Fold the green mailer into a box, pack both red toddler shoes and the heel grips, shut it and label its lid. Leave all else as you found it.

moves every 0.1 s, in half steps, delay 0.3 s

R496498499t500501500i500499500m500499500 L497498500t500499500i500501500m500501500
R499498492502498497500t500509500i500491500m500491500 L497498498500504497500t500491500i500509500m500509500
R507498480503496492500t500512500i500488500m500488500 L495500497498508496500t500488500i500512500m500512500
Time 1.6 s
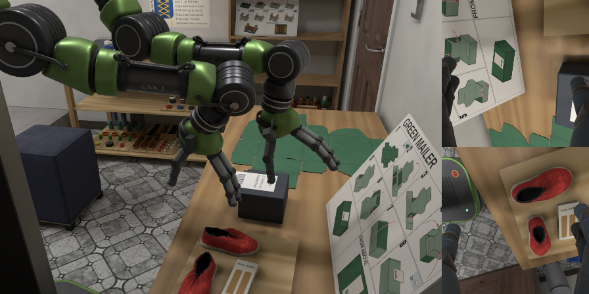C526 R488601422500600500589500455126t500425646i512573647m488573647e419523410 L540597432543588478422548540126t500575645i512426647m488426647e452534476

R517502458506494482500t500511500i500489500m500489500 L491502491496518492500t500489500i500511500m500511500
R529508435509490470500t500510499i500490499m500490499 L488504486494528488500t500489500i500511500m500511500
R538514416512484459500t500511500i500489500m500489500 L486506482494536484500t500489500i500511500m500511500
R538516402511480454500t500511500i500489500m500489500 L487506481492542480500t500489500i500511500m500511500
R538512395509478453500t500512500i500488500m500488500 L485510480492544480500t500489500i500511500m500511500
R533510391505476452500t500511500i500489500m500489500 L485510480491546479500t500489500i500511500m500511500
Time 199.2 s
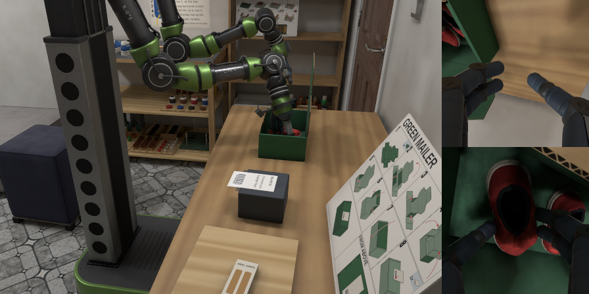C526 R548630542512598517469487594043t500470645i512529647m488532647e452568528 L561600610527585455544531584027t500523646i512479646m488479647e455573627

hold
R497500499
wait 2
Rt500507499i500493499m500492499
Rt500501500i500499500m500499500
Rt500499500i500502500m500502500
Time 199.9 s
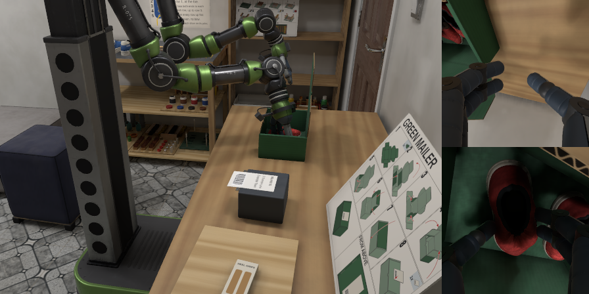C526 R548632542512598517469487594044t500469645i512529647m488532647e452568528 L561600610527585455544531584027t500523646i512479646m488479647e455573627

Rt500498500i500503500m500503500
Rt500497500i500504500m500504500
Rt500495500i500506500m500504500
Rm500502500
Ri500503500
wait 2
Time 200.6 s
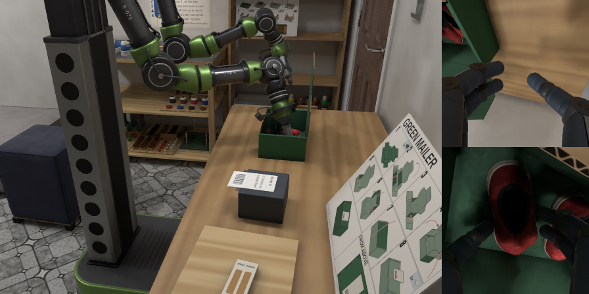C526 R548632542512598517469487594054t500464645i512535647m488536647e452568528 L561600610527585455544531584027t500523646i512479646m488479647e455573627

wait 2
R498486501
R497462499
R497438499
R499422498
R497416499
R498414501
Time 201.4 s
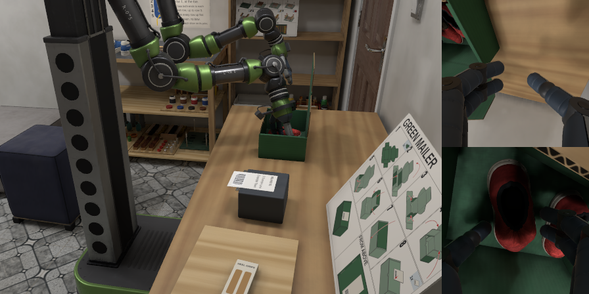C526 R548628542512598517469487594056t500463645i512536647m488536647e452568528 L561600610527585455544531584027t500523646i512479646m488479647e455573627

R498428501
R498452501
hold
hold
hold
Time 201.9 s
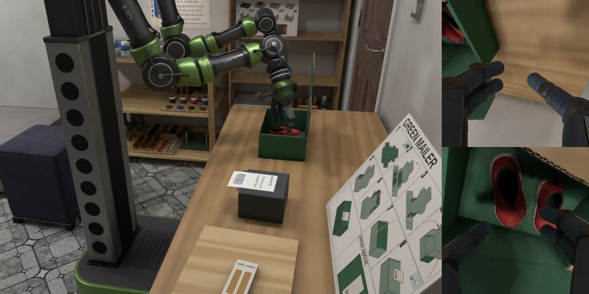C526 R548613542512598517469487594056t500463645i512536647m488536647e452568528 L561600610527585455544531584027t500523646i512479646m488479647e455573627

hold
R492488488499500498500t500496501i500504500m500504500
R483478474t500487501i500513500m500512500
R469468445t500479500i500520500m500520500
R460466416t500474500i500526500m500525500
R453472389t500473499i500526499m500527499
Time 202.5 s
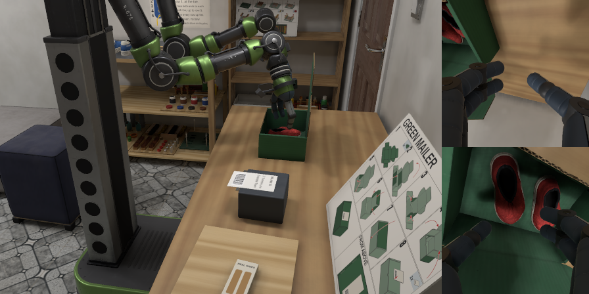C526 R547611541513598517469488594064t500459646i512540647m488540647e452568528 L561600610527585455544531584027t500523646i512479646m488479647e455573627

R453478370i500516500m500519499
R452484362i500511499m500511499
R451488358498500501500
R453490358498504501500
R455494357496508501500
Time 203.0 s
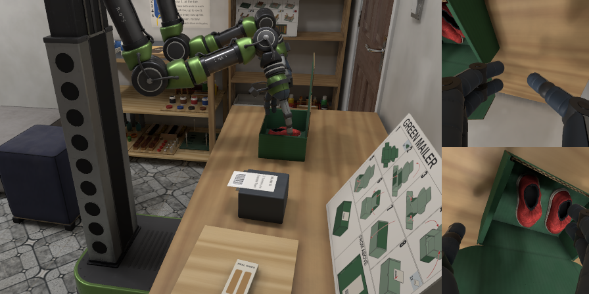C526 R541607524513598517469487594126t500427646i512571647m488572647e443571522 L561600610527585455544531584027t500523646i512479646m488479647e455573627

R457498356496516501500
R459502356494520502500
R461502355494524502500
R461504355493526504500
R461504355493526504500
